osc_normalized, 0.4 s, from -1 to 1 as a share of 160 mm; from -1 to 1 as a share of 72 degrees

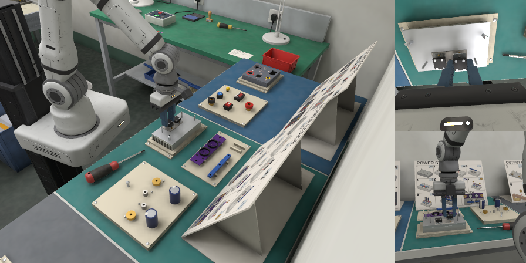R 422 57 73, -1 0 -100, -24 -97 0, 24. Camera 790 -610 671, -28 71 -65, 92 39 3

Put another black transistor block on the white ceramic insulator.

[0.000, 0.001, -0.018, 0.000, 0.000, 0.000, 0.67]
